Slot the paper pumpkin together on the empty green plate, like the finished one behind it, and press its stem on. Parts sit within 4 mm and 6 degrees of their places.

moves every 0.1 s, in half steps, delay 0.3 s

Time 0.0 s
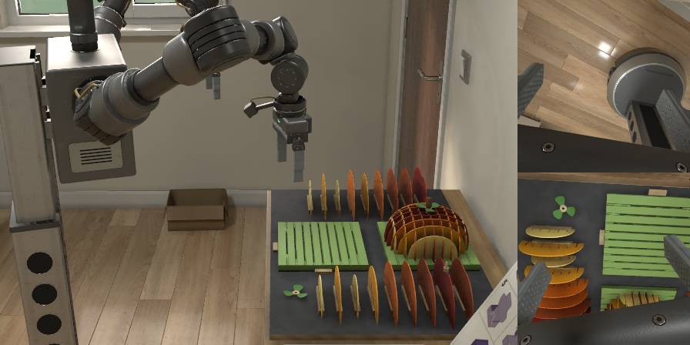C523 R513657614500600500474500597110e479573564 L459667797500600500526500403110e405564808

hold
R500496500 L500496500
R500488500e500488500 L500488500e500488500
R500474500e500474500 L500474500e500474500
R500460500e500462500 L500460500e500462500
R498450500e498456500 L498452500e498454498
R498448500e498452500 L498448500e498452498
R500450500e498452500 L500450498e498452498
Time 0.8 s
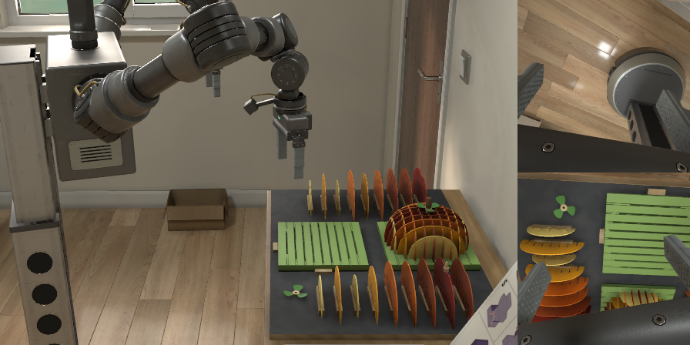C523 R513655614500600500474500597110e479570564 L459664797500600500526500403110e405562808

R500454500e500454500 L500452500e500454500
R500456500e500456500 L500456500e500456500
R500456500e500456500 L500456500e500456500
R500456500e500456500 L500456500e500456500
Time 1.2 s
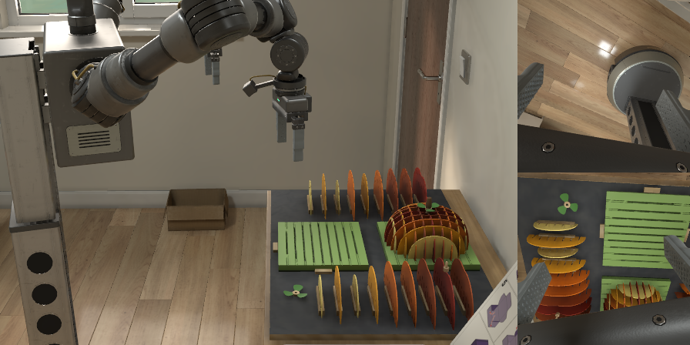C523 R513644614500600500474500597110e478561564 L459654797500600500526500403110e404552807

R500456500e500456500 L500456500e500456500
R500456500e500456500 L500456500e500456500
R500458500e500458500 L500460500e502458500
R500458500e500458500 L500458500e500458500
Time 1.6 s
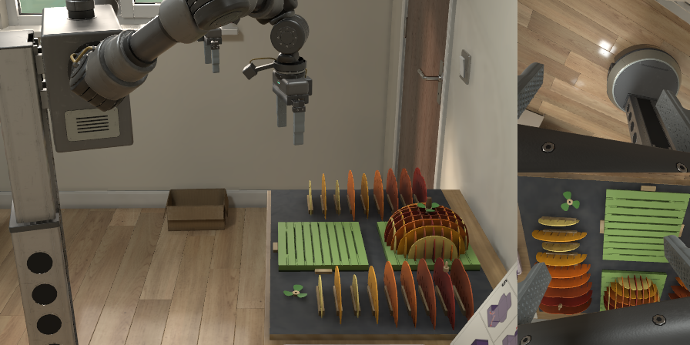C523 R513635614500600500474500597110e478552564 L459644797500600500526500403110e404543807

R500458500e500458500 L500458500e500458500
R500460500e500458500 L500458500e500458500
R500460500e500458500 L500460500e500458502
R498466500e502462500 L500466500e502462504
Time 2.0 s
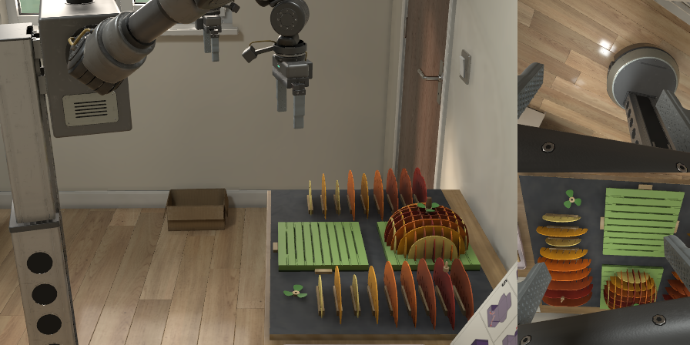C523 R513626614500600500474500597110e478543564 L459636797500600500526500403110e404534807

R498476500e504470498 L500476500e504470503
R500488500
hold
hold
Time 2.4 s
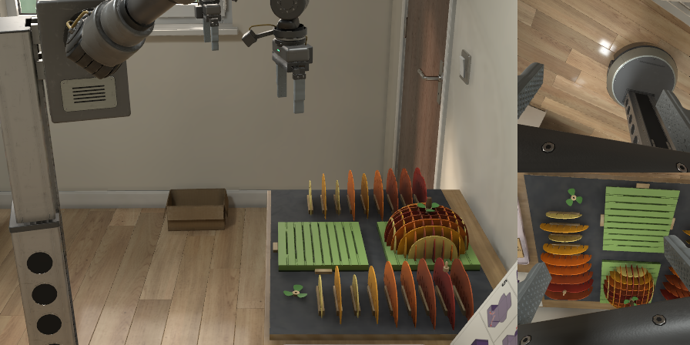C523 R513618614500600500474500597110e478535564 L459628797500600500526500403110e405526807

hold
hold
B500500499
B502500491
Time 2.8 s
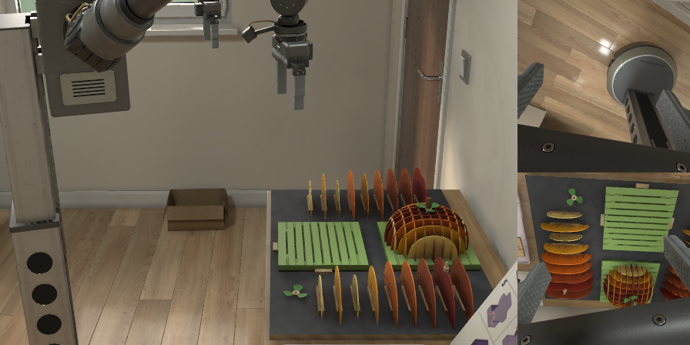C523 R513617614500600500474500597110e479533564 L459627797500600500526500403110e405524808

B505500476
R502500496 L502498498 B509500459
L505498495 B511499446
L507498493 B514499436
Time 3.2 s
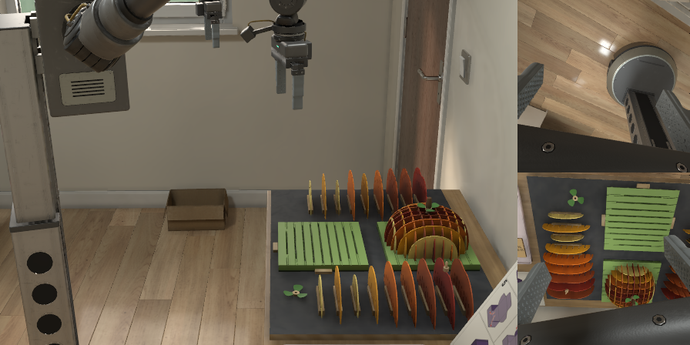C523 R512617612500600500476500597110e478533563 L461626796500600500524500403110e406524808

R501502494 B515499431
B514499432
B513499438
B511499447
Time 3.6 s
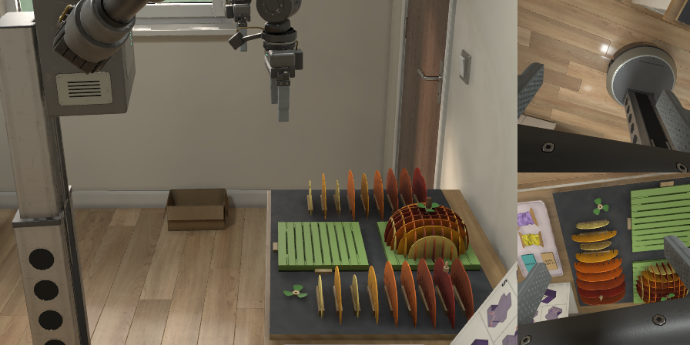C523 R506617591500600500492500600110e465533550 L487626781500600500508500400110e431524803

B509500460
R498498504 L496500502 B505500475
L497500504 B504500488
R501498506 L497500506 B508500486
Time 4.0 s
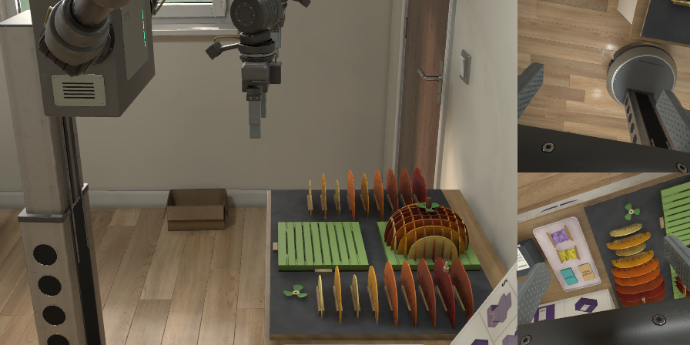C523 R495617570500600500510500599110e447533537 L510626761500600500490500400110e461524791

R498498504 L498500504 B518499471
B529499453
L513502488 B537498444
R512510486 B541498439
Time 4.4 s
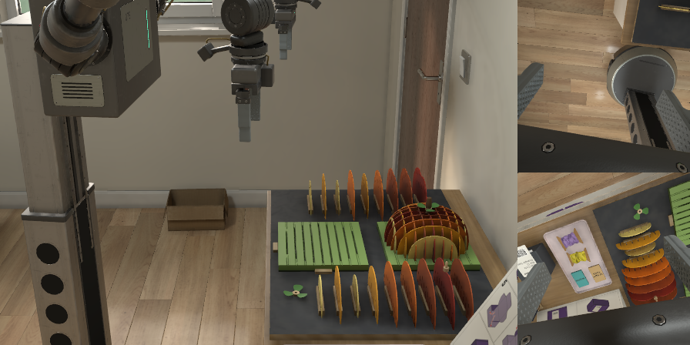C523 R492616566500600500515500599110e442533534 L517626755500600500485500401110e470524787

B539498439
R496498498 B533498448
B525499460
R487492510 B515499478
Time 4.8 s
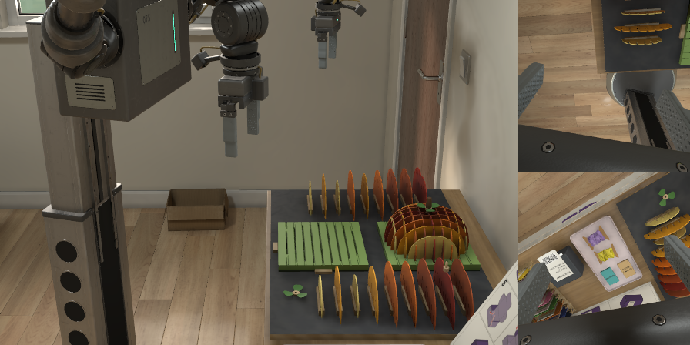C523 R489617545500600500532500595110e433533525 L547627728500600500468500405110e503524770

R495496509 L491498509
L497500508
hold
R500498502
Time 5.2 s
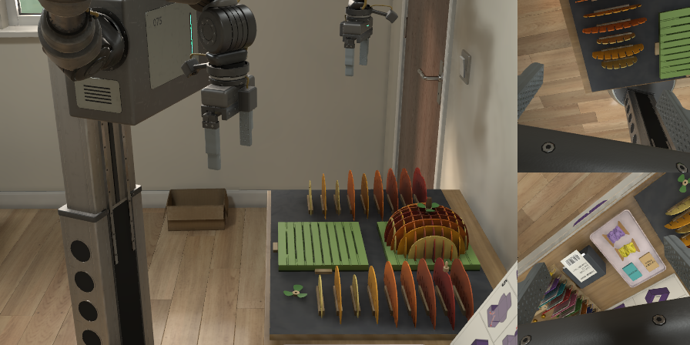C523 R484617535500600500542500591110e426533518 L560626710500600500458500409110e525524753

hold
hold
hold
hold
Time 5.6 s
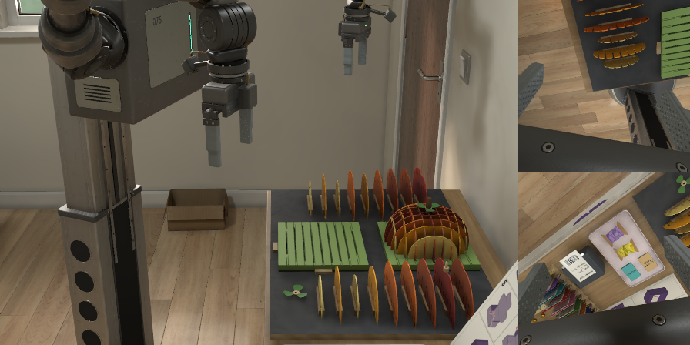C523 R485617536500600500541500591110e427533519 L559626712500600500459500409110e525524754

hold
hold
hold
L500500502
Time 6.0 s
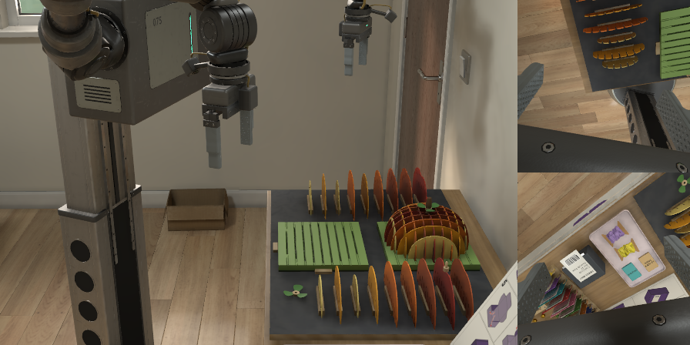C523 R485617535500600500541500591110e427533519 L560626711500600500459500409110e525524754

L501498510500498498500
L503498522500496498500
L504496536500494496500
L504498548500492496500e478502535
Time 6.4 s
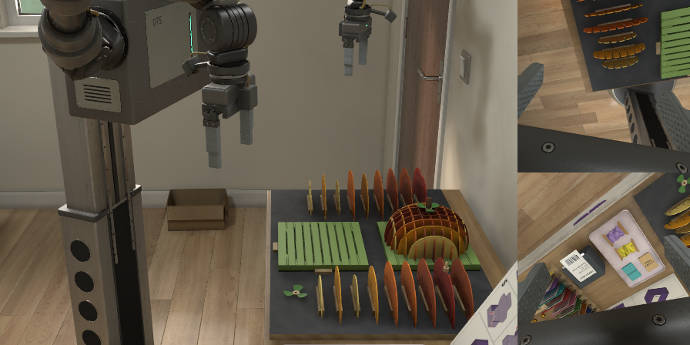C523 R485617535500600500541500591110e427533519 L560626712500600500459500409110e525524754

L501500558499490494500e471502542
L500502564497490494500e466506550
L496504571497488494500e463514559
L489512576498488496500e461522563
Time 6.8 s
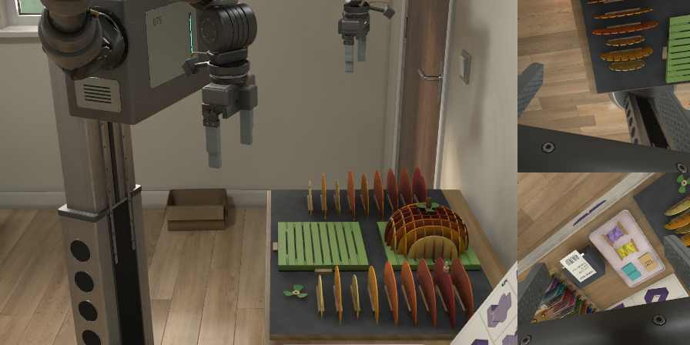C523 R485617536500600500541500591110e427533519 L561626720503600500463501407110e522525759

L483520577496488497500e458528568
L477530577494488497500e454538572
L470538572494488499500
L463550563492490501500
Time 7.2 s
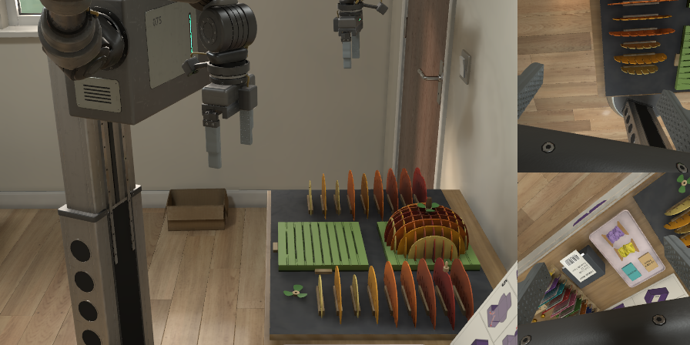C523 R484617535500600500541500591110e427533519 L559627734506600497471499404110e514528771

L460560549490494501500
L455572532490498503500e467580562
L452578516489500505500e472588556
L451584496487506508500e483598546
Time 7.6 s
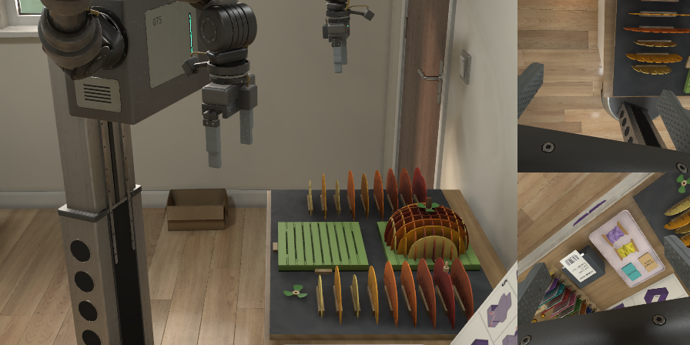C523 R485617536500600500541500591110e427533519 L553636748507599492478494403110e505537786

L451586478487512508500e494602535
L451588458487516508500e505606526
L453584441487522508500e516610512
L457578427489528505500e530604498
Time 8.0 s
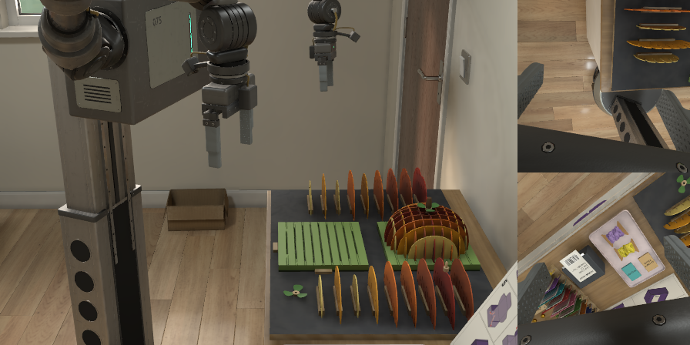C523 R484617536500600500541500591110e427533519 L543653750503598483476484404110e499555798

L458572416488532503500e541596487
L461560412490536503500e548590478
L465552412492540501500e558580465
L469542413494544499500e563568454
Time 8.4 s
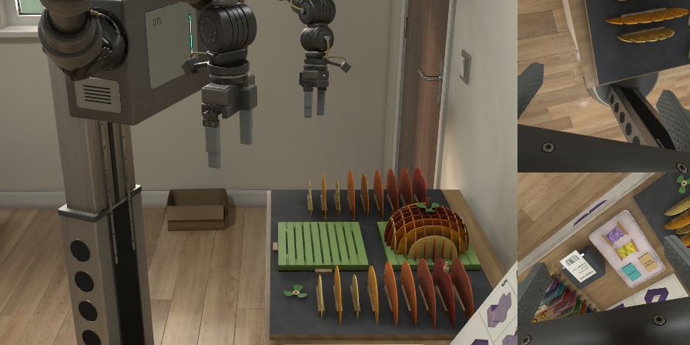C523 R484617536500600500542500591110e427533519 L534669738495596474462474411110e502577801

L474534417497548494500e570548447
L475528424499550494500e573538439
L484518437503548492500e569524439
L488512447505548489500e567516436
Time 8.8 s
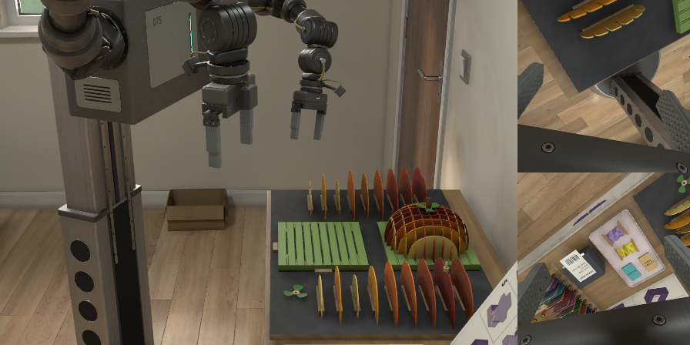C523 R485617536500600500541500591110e427533519 L527680720487595472438470428110e513593794

L493506461507546487500e563500436
L498504470507544487500e559488435
L506500479508540487500e553480437
L510498487510538487500e547478440
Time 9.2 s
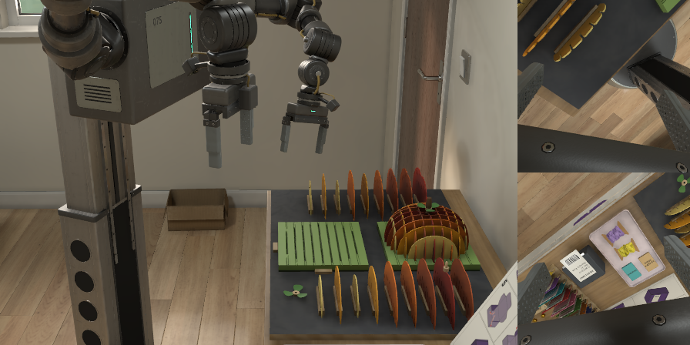C523 R485617535500600500541500591110e427533519 L524683707485597479415476453110e527599781

L513496492510534487500e540476447
L516494496510530487500e535472454
L516492500510528487500e531470456
L517490504509524489500e522472465
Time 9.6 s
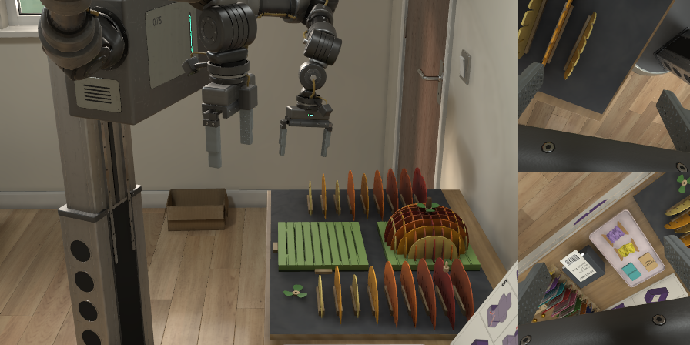C523 R485617536500600500541500591110e427533519 L525683703490599489403487478110e538595769

L515492504509518491500e519478474
L513494505507514493500e513484476
L508496503505510495500e512484482
hold
